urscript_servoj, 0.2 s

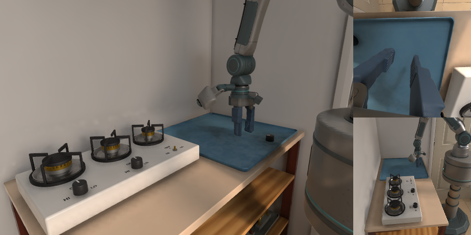R joints -4 39 126 4 17 5, 442 32 83, -5 2 -100, 9 100 1, 41. Torso joints 317. Base. Camera -118 664 387, 81 -51 -28, -54 -84 -3
servoj([-0.0655, 0.6799, 2.2002, 0.0721, 0.3041, 0.0902])
rq_move(138)
set_torso([0.317])
set_base([0.000, 0.000, 0.0000])

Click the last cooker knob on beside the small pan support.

servoj([0.0715, 0.6930, 2.2111, 0.0280, 0.2599, 0.0653])
set_base([0.000, 0.000, 0.0001])
